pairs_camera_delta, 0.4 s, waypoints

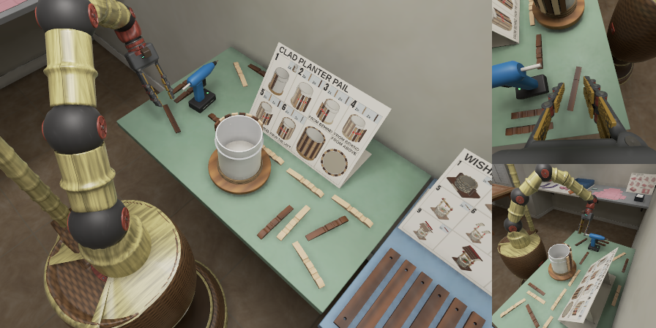R -289 -234 1230, 36 80 48, -76 55 -34, 42. Base. Camera 1001, 0 -55 -83

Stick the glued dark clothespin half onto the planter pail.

position x=-2 y=+56 z=-15 rotation rx=+22.5 ry=-7.6 rz=+18.8 grip=-6 | base forward=+0 left=+0 turn_left=+0.0
